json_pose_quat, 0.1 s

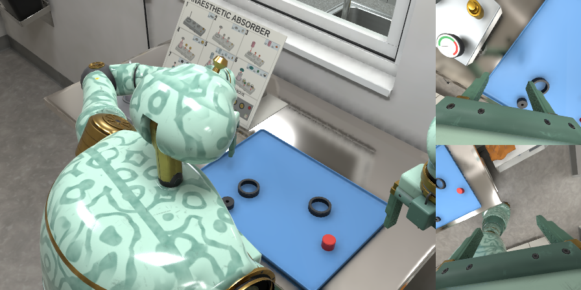R 331 -279 361, 0 0 -100, -5 -100 0, 110. L 384 336 94, 0 1 -100, 55 -84 -1, 76. Base. Camera -208 -497 993, 44 61 -66, 81 -58 0
{"right": {"position": [0.331, -0.279, 0.361], "rotation": [0.002, 1.000, -0.024, 0.000], "gripper": 0.110}, "left": {"position": [0.384, 0.336, 0.094], "rotation": [0.005, -0.958, -0.285, -0.001], "gripper": 0.076}, "base": [0.000, 0.000, 0.000]}

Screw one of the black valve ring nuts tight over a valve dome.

{"left": {"position": [0.395, 0.293, 0.084], "rotation": [-0.001, -0.935, -0.356, 0.000]}}
